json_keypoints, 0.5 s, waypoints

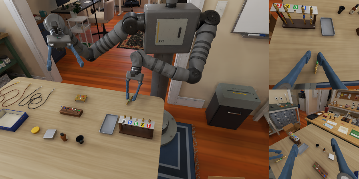R 421 -537 335, 80 36 -49, 51 -83 22, 124. L 364 -249 56, 51 -20 -84, -37 -93 -1, 24. Camera 980 -221 692, -74 0 -68, 1 100 -1
{"right": {"points": [325.8, -579.8, 394.1, 384.8, -477.0, 319.7, 457.8, -597.2, 350.8]}, "left": {"points": [302.9, -225.0, 156.7, 355.8, -269.4, 56.0, 372.3, -228.1, 56.3]}}

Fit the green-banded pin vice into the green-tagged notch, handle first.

{"left": {"points": [290.1, -234.0, 156.6, 338.6, -283.4, 56.1, 359.0, -243.9, 56.4]}}
